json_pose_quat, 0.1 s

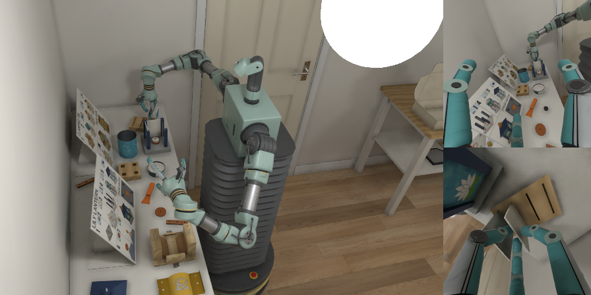R 399 -544 123, 0 1 -100, 18 -98 -1, 16, tips 0 -17 146, 14 8 146, -14 8 146. L 441 203 368, 17 -98 -7, -96 -18 22, 142, tips 0 82 147, 71 -41 147, -71 -41 147. Base. Camera 625 1348 1491, -26 -72 -65, -96 27 9
{"right": {"position": [0.399, -0.544, 0.123], "rotation": [0.003, -0.996, -0.089, -0.001], "gripper": 0.016, "thumb": [0.000, -0.017, 0.146], "index": [0.014, 0.008, 0.146], "middle": [-0.014, 0.008, 0.146]}, "left": {"position": [0.441, 0.203, 0.368], "rotation": [0.495, 0.607, -0.408, 0.469], "gripper": 0.142, "thumb": [0.000, 0.082, 0.147], "index": [0.071, -0.041, 0.147], "middle": [-0.071, -0.041, 0.147]}, "base": [0.000, 0.000, 0.000]}

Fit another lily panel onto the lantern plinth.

{"right": {"position": [0.398, -0.543, 0.110], "gripper": 0.012, "thumb": [0.000, -0.015, 0.147], "index": [0.012, 0.006, 0.147], "middle": [-0.011, 0.006, 0.147]}}
